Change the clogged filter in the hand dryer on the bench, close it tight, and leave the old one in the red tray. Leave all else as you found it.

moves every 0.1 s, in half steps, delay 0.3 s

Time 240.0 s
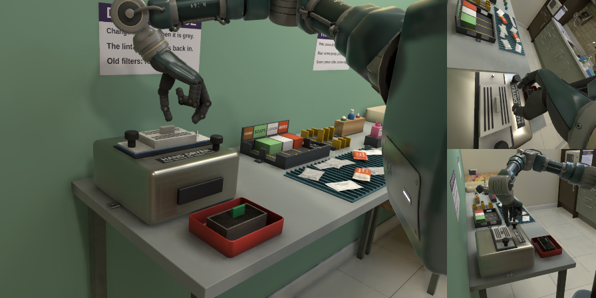C517 R485544449500600499594500534040t515519624i523575625m506575625r490540566l479539559e539481452

R539496507500376498500e621566534
R538496505500378498500e634606529
R536496506500380500500e645632514
R539496509502386500500e646636494
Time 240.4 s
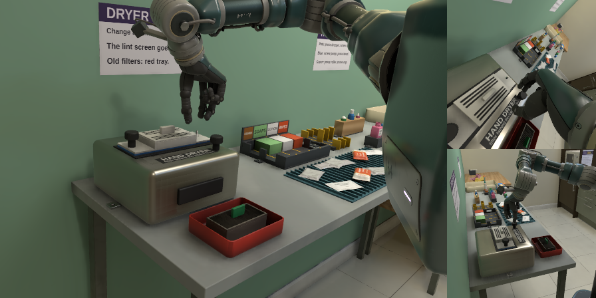C517 R493544451500600499535501594040t515519624i523575625m506575625r490540566l479539559e560488459

R535498508504398500500
R530504506504418498500
R518514503502440498500
R510530499500464498500
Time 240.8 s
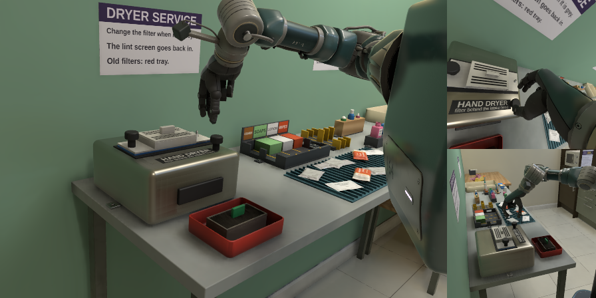C517 R501544453500600500451500587040t515519624i523575625m506575625r490540566l479539559e587513459

R506534498500482500500
R504520498
hold
hold
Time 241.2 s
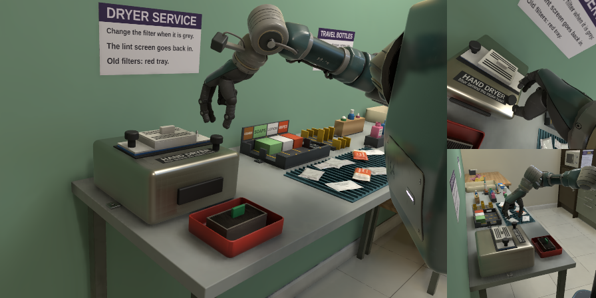C517 R503549454500600500432500574040t515519624i523575625m506575625r490540566l479539559e598522454

hold
hold
R500498498
R498498498
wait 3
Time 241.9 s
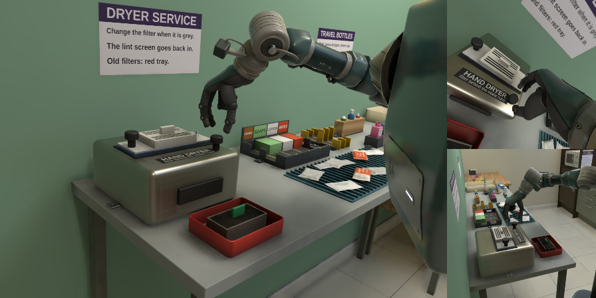C517 R503550454500600500432500573040t515519624i523575625m506575625r490540566l479539559e598522454

R504514496
R504530496e509514491
R504538496
R502532496
R502520496
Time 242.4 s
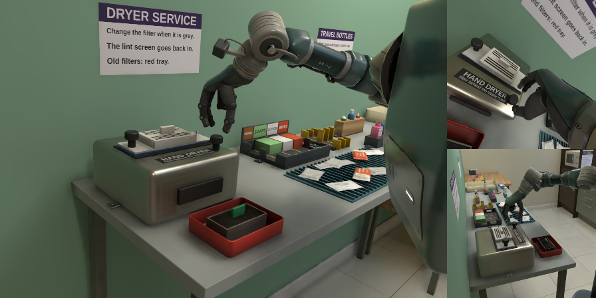C517 R503553454500600500432500574040t515519624i523575625m506575625r490540566l479539559e599523454

hold
R500500498
hold
hold
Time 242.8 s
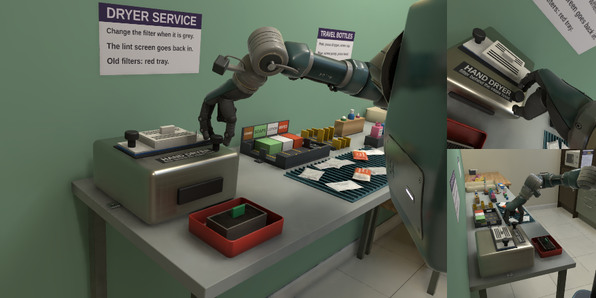C517 R503557454500600500432500573040t515519624i523575625m506575625r490540566l479539559e600524453

Rt500505500i500496500m500495500
hold
Ri500496500m500495500
Rt500504500i500496500m500495500
Rt500504500i500496500m500495500
Ri500496500m500495500
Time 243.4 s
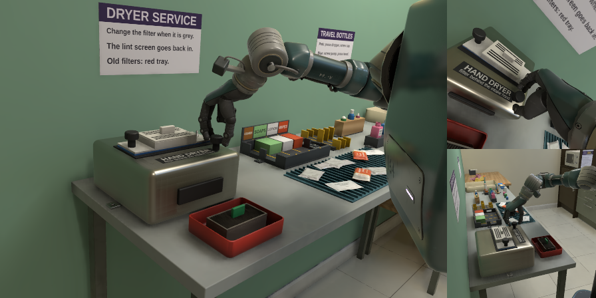C517 R503558454500600500432500573033t515523624i523571625m506570625r490540566l479539559e600524453

Rt500504500i500496500m500495500
Rt500504500i500496500m500497500
Rt500499500i500496500m500500499
Rt500505499i500499500m500497499
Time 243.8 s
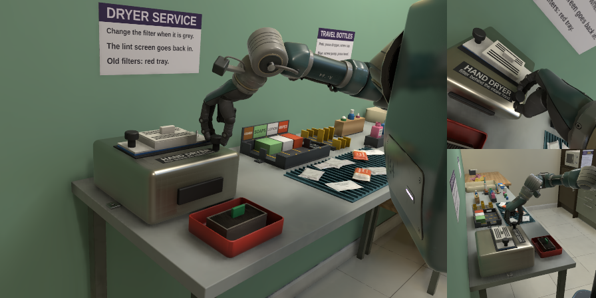C517 R503557454500600500432500573024t515527624i523567625m506565626r490540566l479539559e600524453

Rt501513496i500496498m500493497r500500498l500501498
Rt501516495i499495498m500492497r500500497l501500497
R502494498t501515496
R502488498i499493498m500492497r500500497l501501497
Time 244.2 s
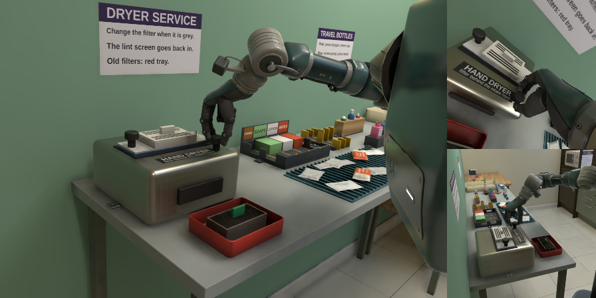C517 R503557454500600500432500573022t515527624i524565625m506564625r490540566l479539559e600524453

R500478498500494500500r500500497l501500498
R500468498500482500500t501514496l500500498
R494460506500474500500t501515496r500500497l500500498
R485458521500470500500l500500498e496506500
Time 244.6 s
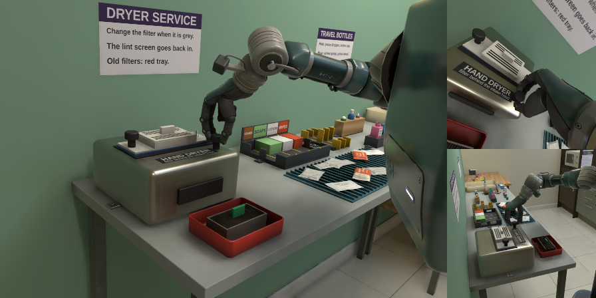C517 R503556454500600500432500573021t515528624i524565625m506563625r490540562l479540555e600524453

R469466540500470498500t501516496m500491497r500501497l500501498e483496509
R456484559500470498500e475486514
R452496565500470500500t502518495i499491498m499490496l500501499e475478514
R458502561500468500500t502520494m499489496r499501499l500501499e477480512
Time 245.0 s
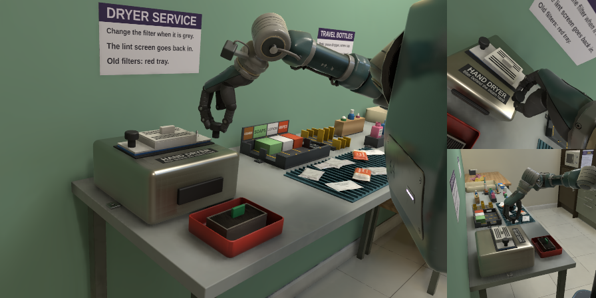C517 R500548458500600500418500558021t515529624i524565625m506563625r491540559l479540553e599524454

R471502542500468500500r499501499
R485506519500470500500l500501499
R496510502500476500500i498491497r500501499
R502510496
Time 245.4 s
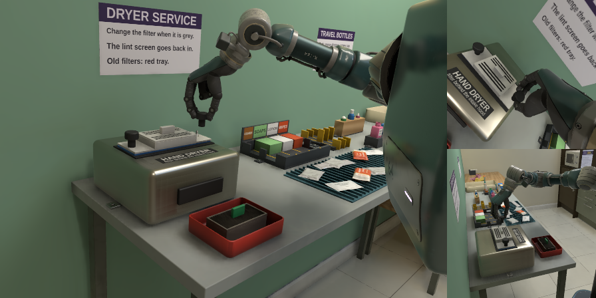C517 R491548470500600500408501539020t516529624i524565625m506563625r490541557l478541551e594519456

hold
R502502498502500502500
R502500498
hold
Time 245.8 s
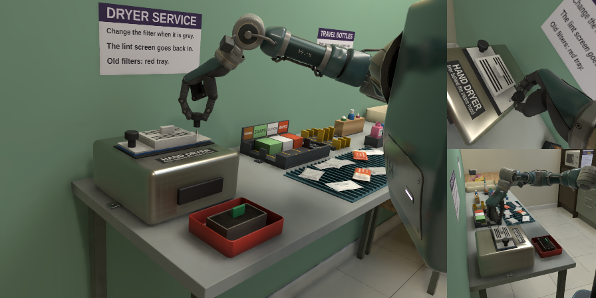C517 R491549471500600500404500529020t516529624i524565625m506563626r490542556l478542551e594519456

hold
hold
hold
R502502496
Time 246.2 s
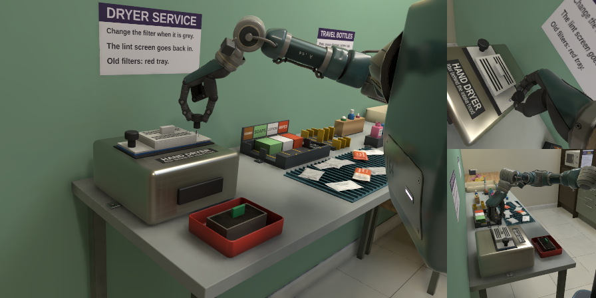C517 R491550471500600500404499529020t516529624i524565625m506563626r490542556l478542551e594519456

R502504494
R504506494
R502506496
R502508498
R500506498
R502504498
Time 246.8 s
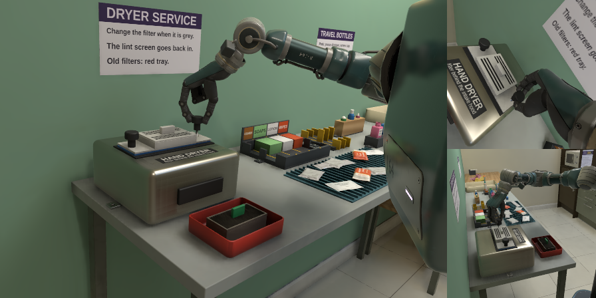C517 R491551471500600500404500529020t516529624i524565625m506563626r490542556l478542551e595520456

hold
hold
hold
hold
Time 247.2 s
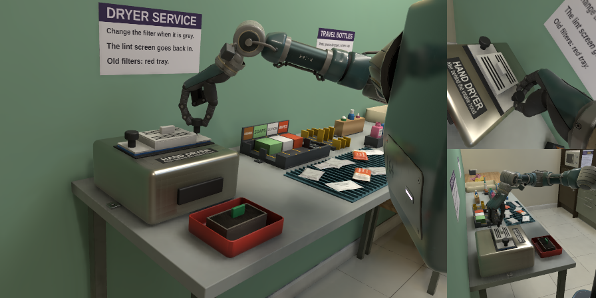C517 R491552471500600500404500529020t516529624i524565625m506563626r490542556l478542551e595520456

R502502498t501523492i498489497m500488494r500501500
R502506498500502500500t503532487i498484495m499483492
R502508496500512500500t503533486m499483491
R500506496500526500500t503534485i498483494m499482491
R502502496500558500500m500483492e490496505
R502502498500586500500
R500502498500604502500
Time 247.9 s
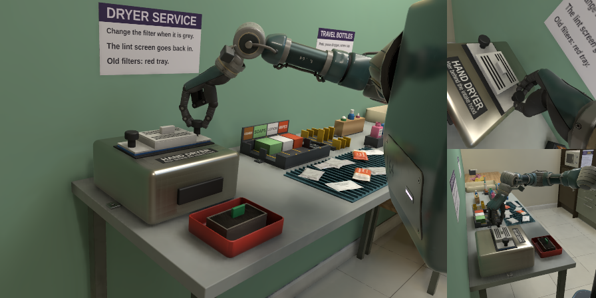C517 R491553471500600500406500534019t515529624i524564625m505562625r490543556l478542551e595519456

R500502498502612502500
R500502498502618502500
R500504498500620500500
R500504498500622500500
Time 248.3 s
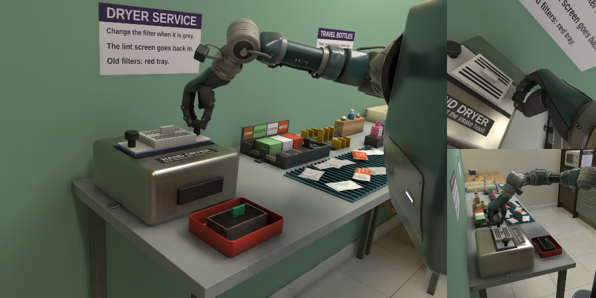C517 R491554470500600499449500586018t515529624i524564625m504562625r490543556l478542551e587513459

R500502498500622500500e386440499
R500502500502622498500
R500502500502622498500e397458485
R500502500502624498500
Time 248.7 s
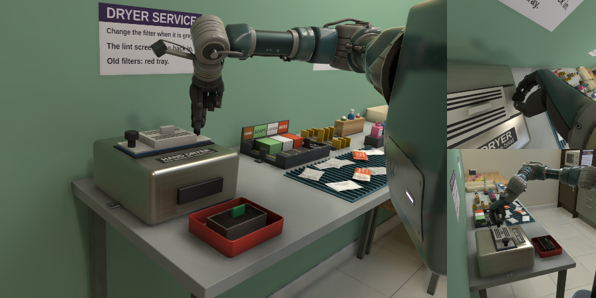C517 R491554470499600500519500598019t515529624i524564625m504562625r490543556l478542551e565499461

R500502500500624500500e429474481
R502504500500622500500e439474480
R502502500502622500500e451482483
R502502500502622500500e467498490
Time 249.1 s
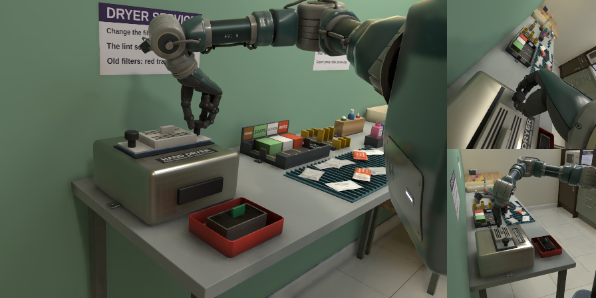C517 R491553470500600500586500551018t514529624i524564625m504562625r490543556l478542551e548493458

R502502500502622500500
R502502500502622502500
R502502500502624502500e527516510
R502502500502624502500
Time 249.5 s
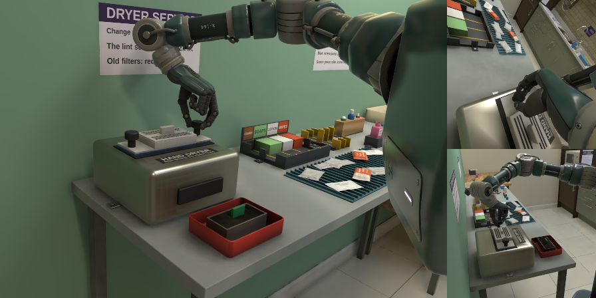C517 R490553470500600500595500470018t514529624i524564625m504562625r490543556l478542551e541491456

R502502500502624502500
R502502500502622502500e594538522
R504502500502622502500
R504498500504624502500
